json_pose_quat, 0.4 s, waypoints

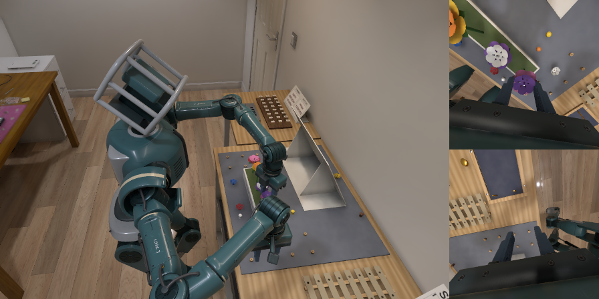R 369 -380 220, 0 0 -100, -100 -3 0, 42. L 454 -103 164, 0 0 -100, 51 -86 0, 41. Base. Camera 174 -807 1000, 12 76 -64, 99 -14 2
{"right": {"position": [0.369, -0.380, 0.220], "rotation": [0.002, -0.716, 0.698, -0.001], "gripper": 0.042}, "left": {"position": [0.454, -0.103, 0.164], "rotation": [0.001, 0.965, 0.262, 0.001], "gripper": 0.041}, "base": [0.000, 0.000, 0.000]}

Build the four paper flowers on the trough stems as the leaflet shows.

{"left": {"rotation": [0.001, 0.965, 0.262, 0.002], "gripper": 0.056}}
